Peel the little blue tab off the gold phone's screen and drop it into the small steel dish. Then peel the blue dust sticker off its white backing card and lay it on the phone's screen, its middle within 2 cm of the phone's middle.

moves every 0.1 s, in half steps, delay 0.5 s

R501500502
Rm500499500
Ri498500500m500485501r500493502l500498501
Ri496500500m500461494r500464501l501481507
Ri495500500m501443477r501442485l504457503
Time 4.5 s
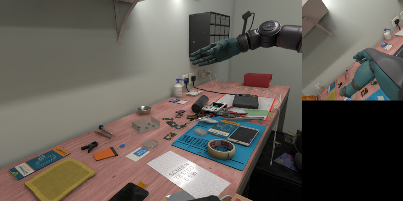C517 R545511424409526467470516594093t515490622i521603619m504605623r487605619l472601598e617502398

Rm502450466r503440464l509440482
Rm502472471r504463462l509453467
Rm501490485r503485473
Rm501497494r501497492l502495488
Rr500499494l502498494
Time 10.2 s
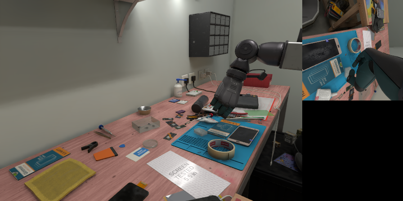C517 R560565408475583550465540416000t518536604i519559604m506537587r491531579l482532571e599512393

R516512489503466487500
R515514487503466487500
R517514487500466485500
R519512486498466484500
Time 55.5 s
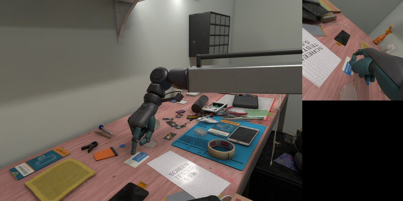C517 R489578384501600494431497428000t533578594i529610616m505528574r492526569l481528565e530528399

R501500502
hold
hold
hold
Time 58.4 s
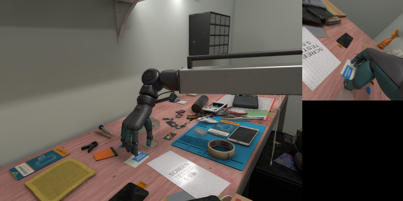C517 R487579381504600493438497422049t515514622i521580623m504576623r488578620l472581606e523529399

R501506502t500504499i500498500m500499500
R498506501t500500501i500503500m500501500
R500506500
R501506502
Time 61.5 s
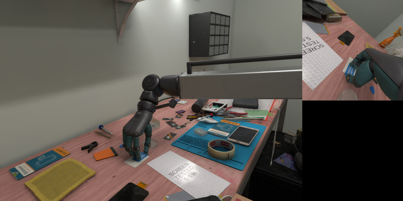C517 R487584381503600493438497422025t515529622i521569623m504569623r488568620l472570608e523533399

R501504502
hold
hold
R499504498m500501501
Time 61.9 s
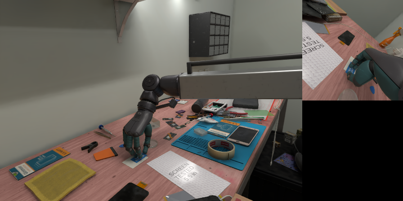C517 R487585381503600493438497422016t516535620i521564622m504567622r488565620l472567608e523533399

R497504497
hold
Rm500502501
hold
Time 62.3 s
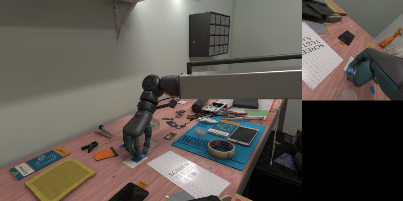C517 R487585381503600493438497422018t516534620i521566623m504566622r488564620l472566608e523534399

hold
R500498500
R502494501
R503490503t500504500i500498500m500500501r500501500l500501500
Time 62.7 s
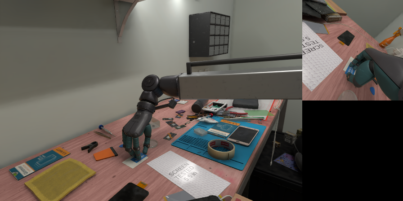C517 R487585381503600493438497422019t516532620i521566623m504565621r488564620l472566608e522534399

R503486503t500504500m500498500
Rt499496502i500500501m500500501
R501496502t499497501i500499500m500501500
Rt499495501i500499500m500499500
Ri500499500
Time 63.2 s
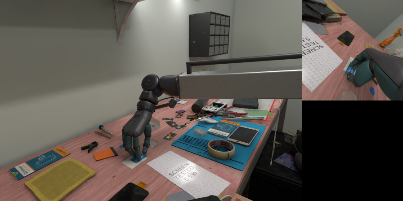C517 R487584381504600493438497422018t516533620i521566623m504566622r488564620l472566608e522533399

hold
hold
Ri500503500m500503499r500503500l500506500
Ri499505501m500505501r501507501
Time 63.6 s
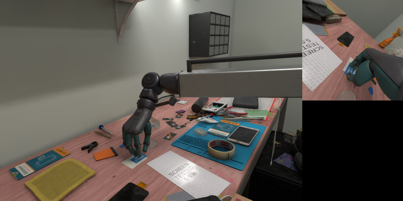C517 R487583381504600493438497422018t515533621i521565623m504566623r488565620l472567608e523532399

Rm500507502r501507501l500506500
Ri499505501m500507502r501507501l501506499
Ri500505500m500507501r500507501l501506499
Ri500505501m500506501r500507501l501506499
Ri500505500m500506500r500507500l501506499
Ri500505500m500505500r500507500l501506499
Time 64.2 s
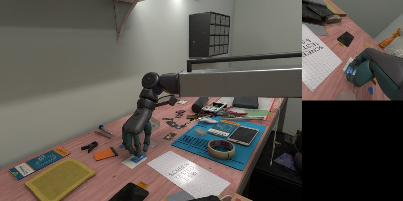C517 R487582381504600493438497422022t515530621i521567623m504567622r488568620l472572608e523532399

Ri500505500m500505500r500507500l500505499
Ri500505500m500506500r499507500l500504499
Ri500505500m500506500r499507500l499504499
Ri500505500m500505500r499507499l499504499
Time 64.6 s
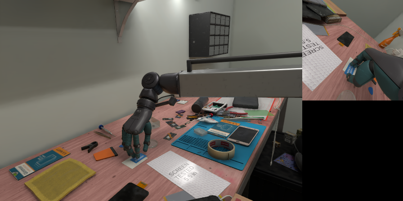C517 R487582381504600493438497422029t515530621i520573624m504576625r489577622l473579607e523532399

Ri501511499m500511499r500512498l499506498
R500500500503508503500i501511498m500511498r500510498
R502500499507514504500i501511498
R502502499i500509498m500504499
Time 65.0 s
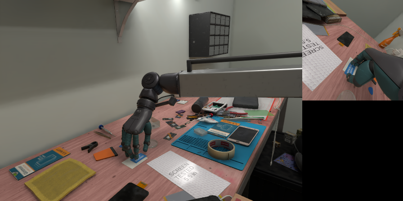C517 R487582381504600493438497422036t515530622i520579624m504582625r488586622l473586605e523532399

hold
R501502502
hold
R501500502
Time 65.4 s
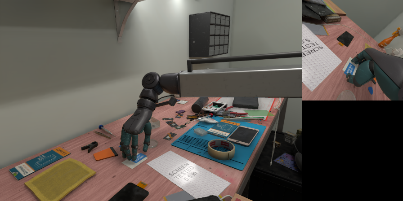C517 R487583381503600494436497423047t515530621i521590623m504594624r488599620l472592603e523531398

hold
hold
R501508502502500501500
R500514500
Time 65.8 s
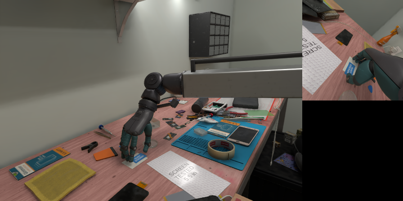C517 R487583381502600496433498426053t515530621i521599621m504598623r488601619l472592603e525531396

R502510499502500501500
hold
hold
Rt501500501
Rt499485501
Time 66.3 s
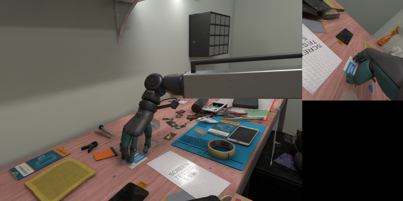C517 R487584381501600497433499426053t515530622i521599621m504598623r488601619l472592603e525532396

Rt500495500
hold
hold
Rt500497500
R501504502t500496500
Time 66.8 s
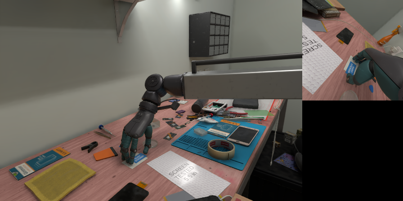C517 R487585381501600499433499426053t514530621i521599621m504598623r488601619l472592603e525533395

hold
Rt500496500
Rt500496500m500500501
Rt500496500
Rt500497500
hold
Rt500499500
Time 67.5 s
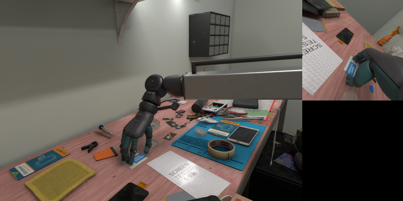C517 R487585380500600498433499426058t514525620i521599621m504597623r488601619l472592603e525533395

Rm499500500
Rm499500499
hold
Rm500500499
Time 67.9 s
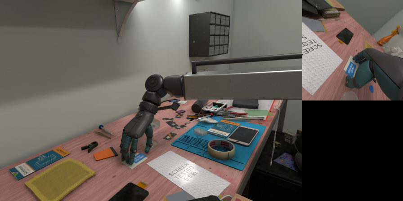C517 R487585380500600498433499426062t514521620i521599621m504598623r488601619l472592603e526533396

hold
Rm501500500
Rm501500501
hold
Rt500500499m501499502
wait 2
Rm500499500
Rm499498499
hold
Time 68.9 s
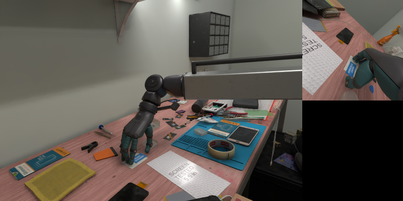C517 R487585380500600498433499426063t514521620i521599621m504598623r488601619l472592603e525533395

Rm499498498
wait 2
Rm500500501
Rt500501500m501499502
Rm501496503
R501500502m502496503
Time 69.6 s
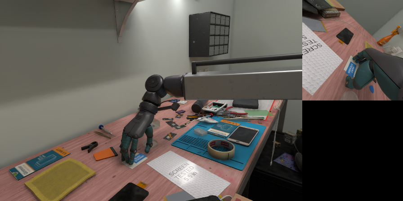C517 R487585380500600498433499426062t514521619i521599621m504597622r488601619l472592603e526533395

R501494502t500501500m502498502
R501490502m502500501
R501490502m500503499
Rm499503498
hold
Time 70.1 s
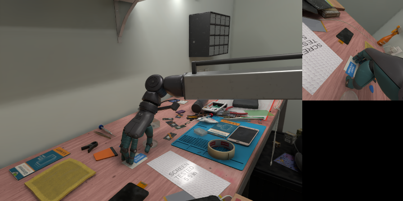C517 R487585380500600498433499426061t514522619i521599621m504596623r488601619l472592603e526533396

Rm499501499
R500498500t500489503i500498501m499500500r500498500l500499501
R494496493497500503500t501491503i500495501m499496500r500495500l500496502
R490494488495500504500t501493502i500492502m500492500r500492500l500493502
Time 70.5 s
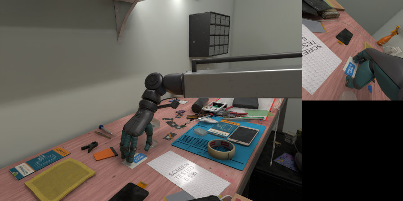C517 R487583381501600498433499426060t514522619i521599621m505597624r488601619l472592603e525531396

R491496490t501497501i500491502m500490500r500490500l500496501
R492500492t500497500i500492501m500489500r500489500l500498501
Ri500493501m500495500r500489500l500501500
Rt500493500i500495500m500495500r500495500
Ri500496500m500496500r500497500l500497501
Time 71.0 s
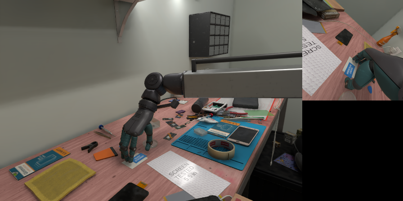C517 R486583380500600497433498426067t514515621i521597621m504597623r488598619l472591604e525531395

Rt500496500m500497500l500496501
R501500502t500504500i500501500
Rt501517499i500494500m500496499
Rt500501500i500499500m500499500
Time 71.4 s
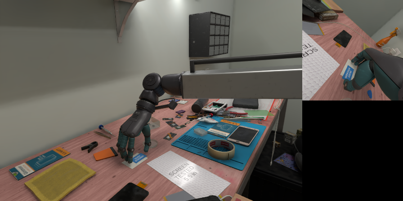C517 R484583378499600496433497426059t515512622i521587623m504585623r488587619l472587605e524532394

Rt500499500m500501500
R502506499502500501500t500499500i500501500m500501500
R502516499504500501500t501515498i500493500m500496499
R500514500t499500500i501500500m500501500l500502500
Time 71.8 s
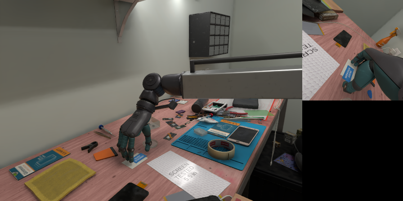C517 R484583378499600496433497426060t515507622i521582623m504581623r488582620l472583606e524532394

R501508502t499498501i500502500l500499500
Rt499495501l500499500
R501506502500500500500t499495501m500501500
Rt499494501
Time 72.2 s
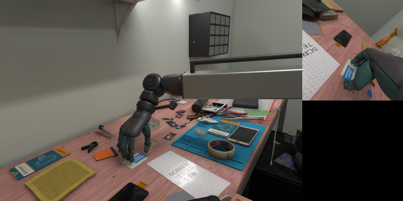C517 R484583378499600497433497426054t515512622i521581623m504581623r488582620l472583606e524532394

R501508502502500499500t499493501
R501508502503500497500t499493501
Rt499492501
hold
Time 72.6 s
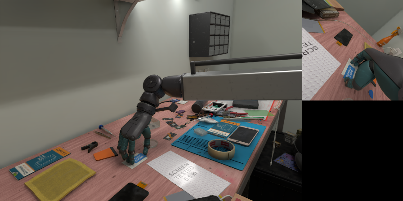C517 R484585378499600498433498426048t516518621i521580623m504581623r488582620l472583606e524533393

Rm500500501
hold
Rt499495500i500502500l500505499
Rt500502500i500499500m500496500r500496500l500502500
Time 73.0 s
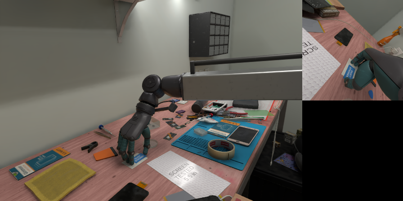C517 R484585377500600500433500426049t515517622i521581623m504581623r488582620l472583606e523532392

Rt500503500i500498500m500495500r500495500l501498501
Rr500495500l501497501
Rt500505500i500498500l500496501
Ri500498500l500495501
R501508502t500505500i500498500
Rt500505500i500498500
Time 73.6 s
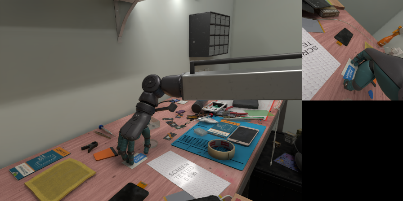C517 R484585377500600500433500426054t515512622i521582623m504581623r488581620l472586605e523532392

Rt500504499i500499500m500499500
Rt501511498i500496500m500497500
Rt501517497i500492499m500496500
Rt500501501i501500500m500501501
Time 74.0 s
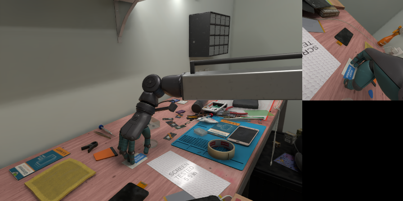C517 R484585378500600500433500426049t515514622i521579623m504577623r488576620l472581607e523532392

Ri500502500
Rt499491502i500504500m500504501
Rt499490502m500504501
Rt499490502m500504501
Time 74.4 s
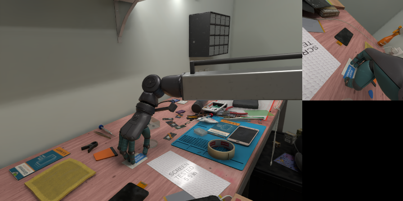C517 R484585378500600500433500426040t516520621i521576623m504575622r488576620l472578607e523532392

Rt499491501
Rt499492501
Rm500504501r500501500l500501500
R501502504t500492500i500503500m500507501r500504500l500503499
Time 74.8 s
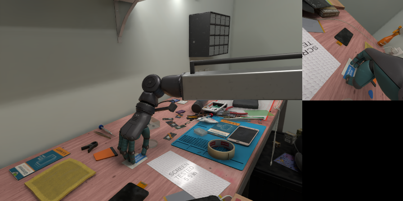C517 R484585378500600500433500426037t516524621i521576623m504575623r488576620l472578607e523532392

R501494504m500508501
R504490505495498497500t500496500m499507500
R507490509488494493500t500503500m500501500l500499500
R507496509488494495500t500505500m500497500
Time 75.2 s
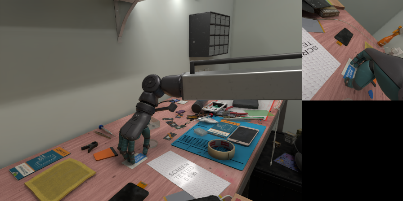C517 R484585377500600500433500426044t515517622i521576623m504576623r488576620l472578607e523532392

R504502505
hold
hold
R501508502
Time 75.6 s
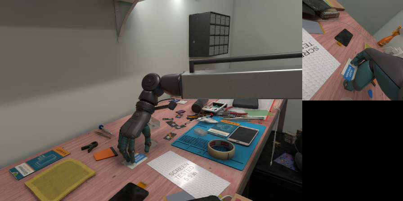C517 R485583378502600498434499425056t515511622i521579623m504583623r488580620l472581606e523531393

R501516502
hold
R501510502499500498500m500500499
Rm500499499
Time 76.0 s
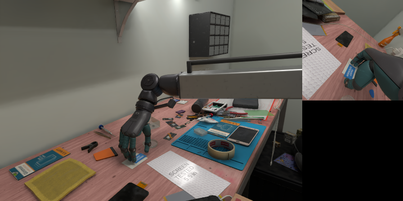C517 R485583379504600494436498424050t515515622i521579623m504580623r488580620l472580606e522532396

hold
Rt500501500i500498500r500498500l500498501
Rt500504500i500496500m500496500r500495500
hold
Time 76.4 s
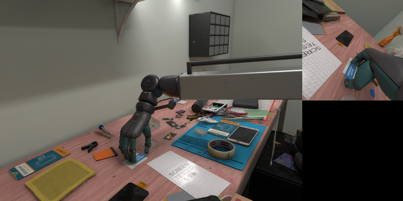C517 R486584379504600494435498424049t515515622i521579623m504580623r488580620l472580606e522533396

hold
Rt501503500m500501500
Rt501508499i500496500m500499500
Rt501514498i500493500m500498500
Rt501516497i500493499m500497500
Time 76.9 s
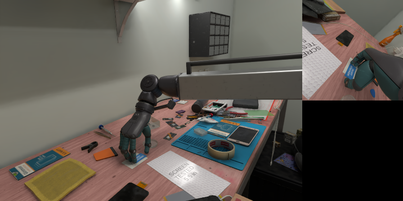C517 R486585379504600494435499424048t515516622i521577623m504580622r488578620l472578607e521533396

Rt501512497i500495499m500495500
Rt499493501i500506500m500499501
Rt499488503
Rt499486503m500499502
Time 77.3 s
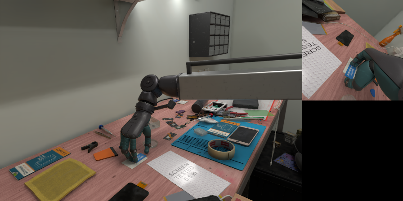C517 R486585379504600494435498424041t515519621i521573623m504577622r488575620l472578607e522533396

Rt499490502
Rt500497501i500500501r500498500l500498500
Ri500501500m500499500r500497500l500497500
Rt501507499i500498500m500498499
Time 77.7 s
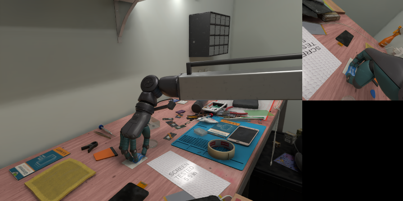C517 R485585378503600494436497424032t515526620i521571622m504575622r488575620l472578607e522533396

Rt501513498i500494499m500495499
Rt501517496i500492499m500493499
Rr500496500l500496501
Rt500501500i500501500m500497500
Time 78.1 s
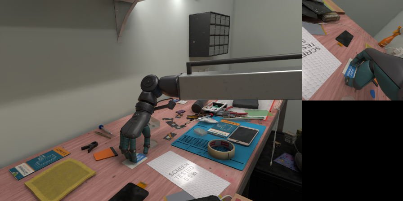C517 R485584378503600494435497424040t515520622i521575623m504575623r488574620l472576607e522533396

Rt500494502i500504501m500498500
Rt500492502i500505501
Rt500494501m500499500
Rt500496501i500502500
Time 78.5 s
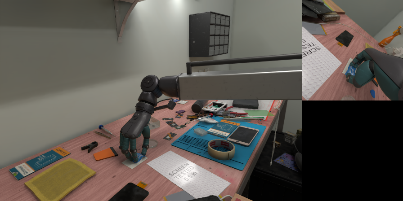C517 R485585378503600494436497424024t516533620i521568622m504573622r488572620l472574607e522533396

Rt500499500i500501500
R500506500t500504499i500498499m500497500
R498506499t501509497i500494499m500495499
R498506499t501511497i500494499
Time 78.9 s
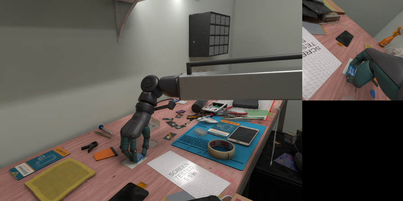C517 R485585378503600493436497424030t516528621i521572623m504573622r488569620l472571608e522533396

R498504499m500497500
Rt500504499
R500504500
hold
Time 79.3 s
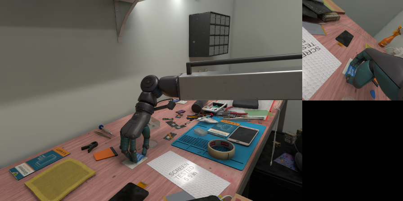C517 R485585378503600494435497424031t516527621i521573623m504573622r488569620l472571608e522533396

hold
R500502500506500498500
R500498500510500497500t500499500i500501500
R498498499507500496500
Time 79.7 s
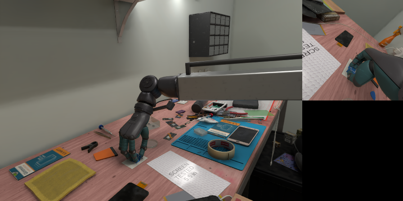C517 R484585378504600494435498424017t516536618i521567622m504569622r488569620l472571608e521533396

R497498497
Rt500503500i500497500m500497500r500498500l500498500
Rt500503500r500497500l500496500
Rr500497500
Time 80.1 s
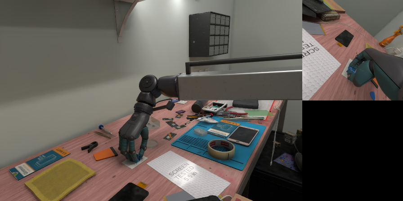C517 R484585377504600496435500424016t516537618i521567622m504569622r488569620l472571608e521533395

Rt500503500i500498500m500497500r500497500l500497500
hold
hold
R500500500
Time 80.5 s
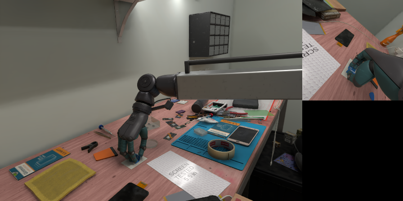C517 R484584377506600499435503424016t516536619i521566622m504568622r488568620l472569608e520532393

hold
R501500502t500502499i500499500m500498499
R501498504t500504499i500497500m500496499r500497500l500497500
Rt500498501i500500501m500498500
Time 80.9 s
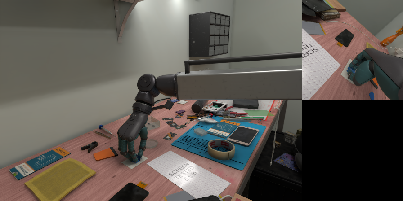C517 R484584377506600499435503424012t516539619i521564622m504566622r488564619l472566608e520532393

R503498503t500498501i500500501
Rt500500501i500498499m500498500r500497500l501498500
Rt499496503i500499500m500500501l500494499
R501500502t499498503i500498500m500498501r500495500l500492499
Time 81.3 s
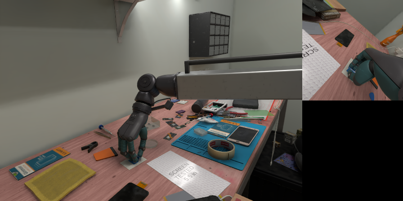C517 R484584377506600499435503424009t516540619i521563622m504564622r488564619l472565608e519532393

Rt499500502m500497501r500495500
Rt500504500i500497499m500496500r500495500
Rt500505500i500496499m500495500r500495500l500498500
Rt500505500i500499500m500495500
